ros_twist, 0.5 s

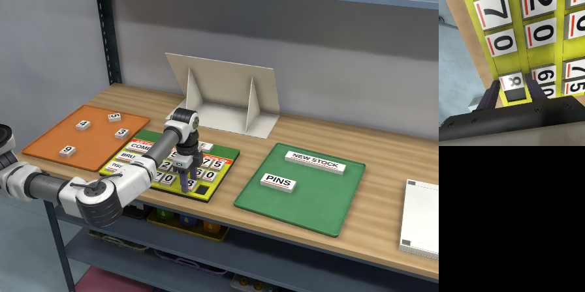R 727 -195 914, 1 0 -100, 86 51 1, 54. Base. Camera 103 -1171 1801, 51 67 -55, 79 -61 -1

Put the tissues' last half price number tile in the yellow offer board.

twist: {linear: {x: 0.000, y: 0.001, z: 0.036}, angular: {x: 0.00, y: 0.00, z: 0.00}}
gripper: {position: 0.054}
cmd_vel: {linear: {x: 0.000, y: 0.000}, angular: {z: 0.000}}
